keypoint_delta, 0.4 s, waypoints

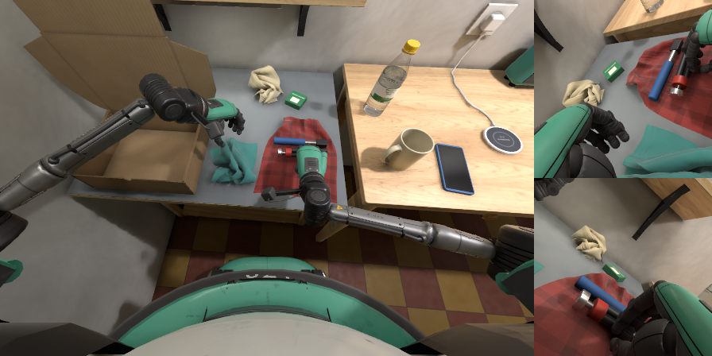R 101 519 323, 4 87 49, 6 -50 87, 3, tips 15 38 124, 21 56 125, 4 56 126, -12 57 121, -28 59 110. L -102 443 354, 0 100 1, -64 0 -77, 44, tips 15 -17 124, 21 -76 125, 4 -76 125, -13 -77 122, -28 -79 109. Base. Head 0 55. Camera 542, 0 89 45, 100 0 0

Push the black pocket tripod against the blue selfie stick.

R500500511500502495501497503t500500500i500500500m500501499r500500500l500501500 L500500500497500497503500504t500500500i500500500m500500500r500500500l500500500
